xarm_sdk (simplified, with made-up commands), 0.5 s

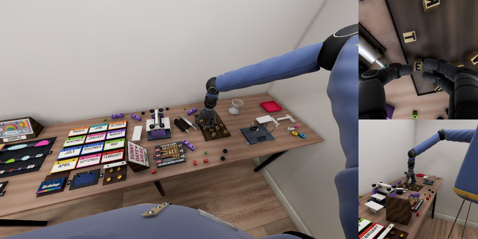R 740 -78 35, 0 -1 -100, 10 -100 1, 18, tips 0 -22 159, 15 19 160, -15 19 160. Base. Camera 136 10 755, 66 12 -75, 18 -98 0
arm.set_servo_cartesian([739.8, -78.5, 35.3, 179.5, -0.1, 5.6])
arm.set_gripper_position(103)
arm.move_thumb(0.0, -21.6, 158.7)
arm.move_index(15.2, 19.3, 160.2)
arm.move_middle(-15.2, 19.2, 160.0)
base.move(0.0, 0.0, 0.0)

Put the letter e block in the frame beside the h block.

arm.set_servo_cartesian([739.4, -78.5, 28.1, 179.5, -0.3, 5.6])
arm.move_thumb(0.0, -21.5, 158.7)
arm.move_index(15.2, 19.4, 160.2)
arm.move_middle(-15.2, 19.4, 160.0)
